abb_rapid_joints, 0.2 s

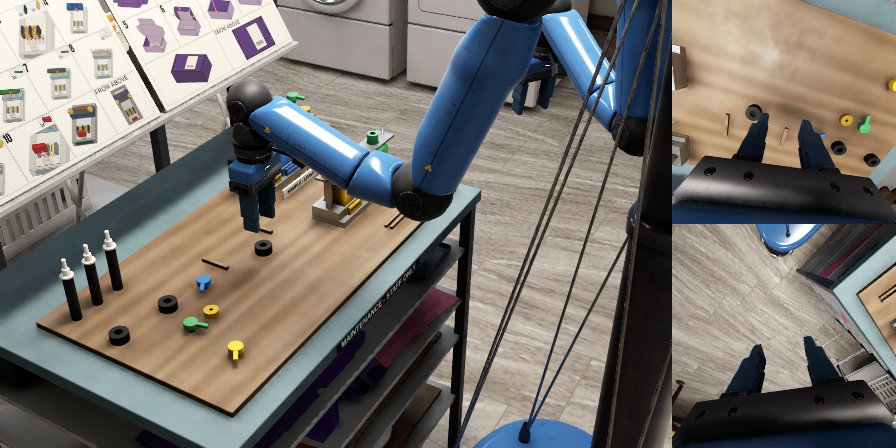R joints 29 -18 139 0 -112 0, 300 -337 165, 14 -8 -99, 48 88 0, 53. L joints 11 14 100 0 -113 0, 502 295 134, 0 0 -100, -18 98 0, 42. Torso joints 804. Base. Camera -419 1220 941, 53 -66 -54, -79 -61 -3
T_ROB_R: MoveAbsJ [28.5,-17.5,139.2,-0.3,-112.5,0.1], vmax, fine, tool0;
T_ROB_R: g_MoveTo 53.0;
T_ROB_L: MoveAbsJ [10.7,13.8,99.8,0.0,-113.3,-0.1], vmax, fine, tool0;
T_ROB_L: g_MoveTo 41.7;
Set_torso [803.7];
Set_base [0.0,0.0,0.0];

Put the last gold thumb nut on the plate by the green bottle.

T_ROB_L: MoveAbsJ [14.8,14.3,97.3,0.1,-111.6,20.2], vmax, fine, tool0;
Set_base [0.0,-0.1,0.0];
